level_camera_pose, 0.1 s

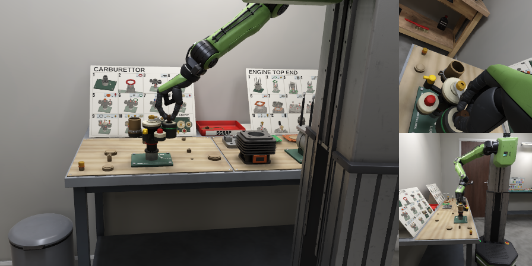R -87 263 1121, 0 100 2, -96 -1 27, 8, tips 18 34 124, 24 57 124, 6 59 124, -10 41 57. Base. Camera 414, 1 27 96, 100 -4 0
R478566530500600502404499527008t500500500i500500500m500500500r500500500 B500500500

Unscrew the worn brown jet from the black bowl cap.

R478566531500600502400500501000t499504499i500499500m500499500r500500501
